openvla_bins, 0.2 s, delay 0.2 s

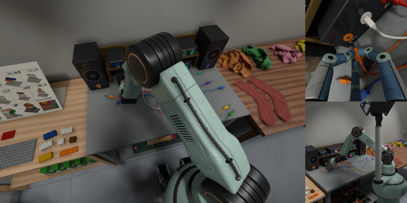R -186 -94 844, -28 -28 92, 39 84 37, 11, tips 0 -10 146, 14 5 146, -14 5 146. Base. Head -15 58. Camera 714, 0 -53 -85

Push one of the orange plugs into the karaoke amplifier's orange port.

128 128 128 128 128 128 0 128 128 128 128 128 128 128 128 128 128 128 128 128 128
